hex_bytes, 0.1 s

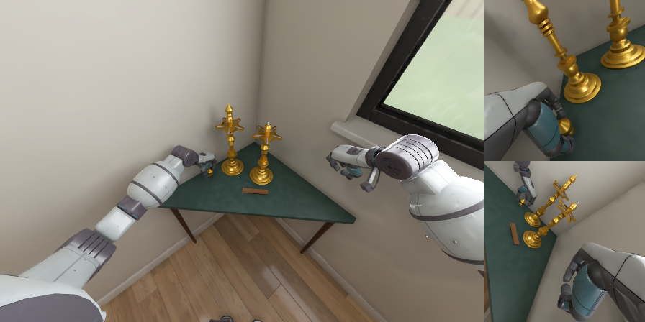R 375 506 403, 30 94 17, -49 0 87, 0, tips 24 45 133, 27 71 136, 9 55 93. L -185 771 615, 1 100 0, -45 0 -89, 28, tips 21 -24 153, 22 -91 155, 8 -55 93. Base. Head 6 48. Camera 804, 0 74 67, 100 0 0

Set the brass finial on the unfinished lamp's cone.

800800800800800800FFF800800800800800800800800800800800800800800800C818017E380080481C7FE800800800800800800800800
